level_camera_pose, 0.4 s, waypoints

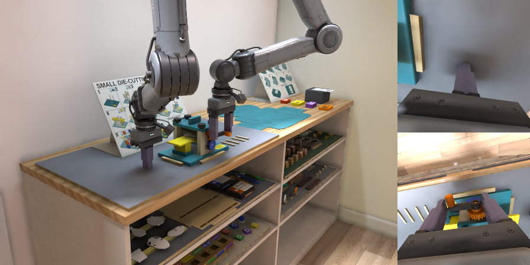R 77 362 1169, 0 100 0, -64 0 -77, 72. L -163 443 1081, 0 100 0, -63 0 -78, 0. Base. Camera 1307, 0 30 96, 100 0 0
R519590542500600500436500423072 L459611520500600500437500422000 B500500500

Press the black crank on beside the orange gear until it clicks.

R520590542500600500436500423076 L460614520500600501436501423000
